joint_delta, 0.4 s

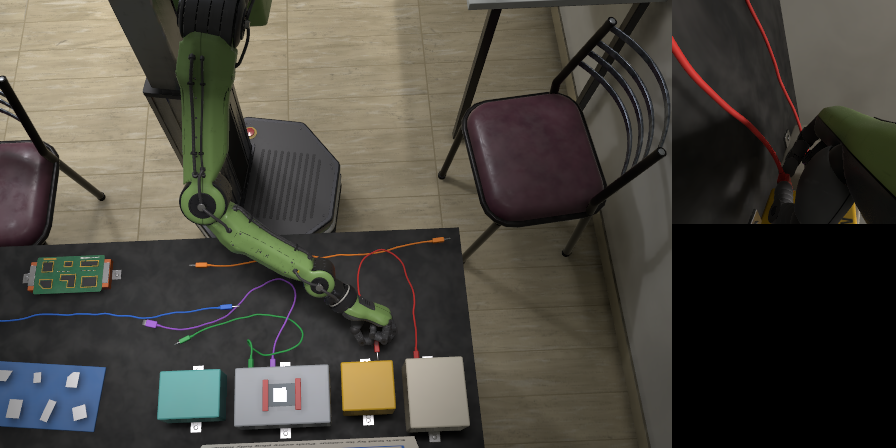R joints -10 46 68 -14 -1, 426 -611 32, 18 -69 -70, 97 22 3, 0, tips 18 36 106, 19 58 108, 7 45 63, -10 43 55. Torso joints 754. Base. Camera 399 -901 1471, -6 37 -93, 99 12 -2

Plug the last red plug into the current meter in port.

R510500485506494501t501509495i501492495m500500500r500500500 B500500500
